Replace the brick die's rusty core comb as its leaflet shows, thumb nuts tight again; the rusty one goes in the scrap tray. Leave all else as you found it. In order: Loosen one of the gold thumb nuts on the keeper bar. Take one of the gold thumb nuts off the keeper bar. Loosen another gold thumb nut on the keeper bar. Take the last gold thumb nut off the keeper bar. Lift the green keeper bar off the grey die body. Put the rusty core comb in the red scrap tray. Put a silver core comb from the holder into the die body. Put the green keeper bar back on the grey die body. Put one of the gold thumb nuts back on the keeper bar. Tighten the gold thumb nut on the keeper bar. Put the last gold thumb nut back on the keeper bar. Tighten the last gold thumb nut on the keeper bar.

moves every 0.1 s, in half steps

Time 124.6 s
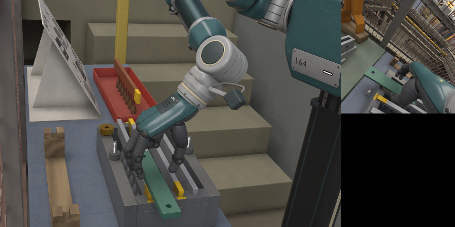C525 R503609412500600500405500467042t515518624i524576626m506575625r490540566l479539559e499526492

R503530500i500494500m500495500
R503524500t500504500i500494500m500495500
R503514500t500504500i500494500m500495500
Ri500494500m500495500
Rt500504500i500499500m501500500
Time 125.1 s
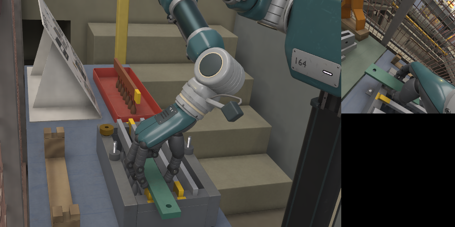C525 R503613412500600500405500467030t515524624i524569626m506569626r490540566l479539559e499529491

Rt500499500i500498500m500499500
Rt501511498i499493498m500494498r500500499l500500499
Rt502522493i498486496m499488495r500500497l500500498
Rt503530489i498483495m499484494l501500497
R503496500r500500497
R503486500t503529490i498483495r500500497l501501497
R503470500500502500500
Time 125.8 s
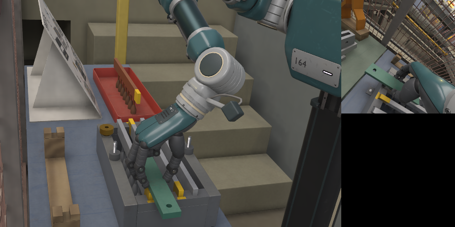C525 R503613412500600500405500467026t515527624i524568626m506568625r490540563l479539556e499529491

R502450506498514501500t503529489m500485494r500500497l500500498
R501438519498530501500r500501497l500500498
R499456543500560500500
R498484561502588499500
R496498570502602499500r500501498l500501498
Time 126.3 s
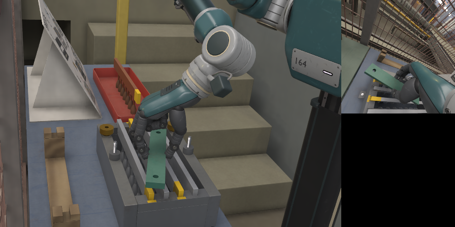C525 R502603420500600499400500509026t515526624i524567626m506567625r490541559l479540553e500524491

R496498570502606499500
R496498570502606499500e498514494
R498500568503602500500r500501499l500501499e492516503
R496498560503588500500e488516511
R498498548502572499500e491504514
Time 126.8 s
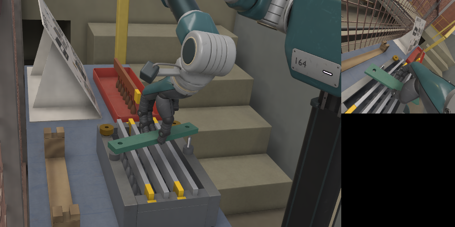C525 R500603438500600500447500585026t515526624i524567626m506567625r490542557l478541551e499528492

R499502533500548500500e498494507
R502506516500526500500e501494502
R504502505500512500500e502500496
hold
R503496500
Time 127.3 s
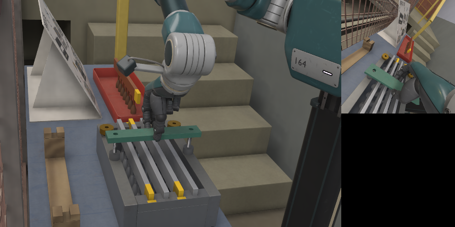C525 R500605443500600500470500595026t515526624i524567626m506567625r490542556l478541551e498527493

hold
hold
hold
hold
R501500502
R502504503500498500500
